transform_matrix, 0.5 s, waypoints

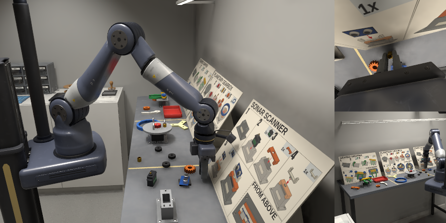R 457 -333 29, 0 0 -100, -26 -97 0, 15. Base. Camera 71 -1026 529, 33 88 -33, 94 -35 -1
matrix: 0.966 -0.259 -0.004 0.457 -0.259 -0.966 0.001 -0.333 -0.004 0.000 -1.000 0.029; gripper: 0.015
base: 0.000 0.000 0.000

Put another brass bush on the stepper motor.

matrix: 0.997 -0.075 -0.011 0.445 -0.075 -0.997 0.008 -0.274 -0.012 -0.007 -1.000 0.119; gripper: 0.000
